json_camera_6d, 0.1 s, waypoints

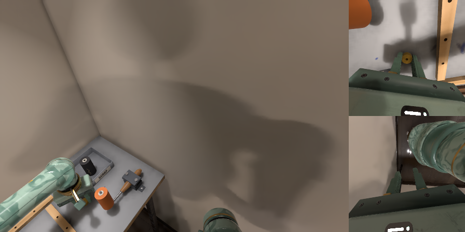R 105 409 511, 0 74 67, -27 65 -71, 33. L -341 324 637, -1 75 67, -86 34 -38, 25. Base. Camera 1518, 0 -75 -66
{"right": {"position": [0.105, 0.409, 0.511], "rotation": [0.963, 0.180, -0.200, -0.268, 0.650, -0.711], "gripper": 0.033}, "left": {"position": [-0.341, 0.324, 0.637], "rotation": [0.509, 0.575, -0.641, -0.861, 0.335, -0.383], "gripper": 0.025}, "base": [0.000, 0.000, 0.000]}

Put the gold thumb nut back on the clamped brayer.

{"right": {"position": [0.105, 0.409, 0.511], "rotation": [0.963, 0.180, -0.200, -0.268, 0.650, -0.711], "gripper": 0.033}, "left": {"position": [-0.341, 0.324, 0.636], "rotation": [0.510, 0.573, -0.642, -0.860, 0.334, -0.385], "gripper": 0.015}, "base": [0.000, 0.000, -0.001]}
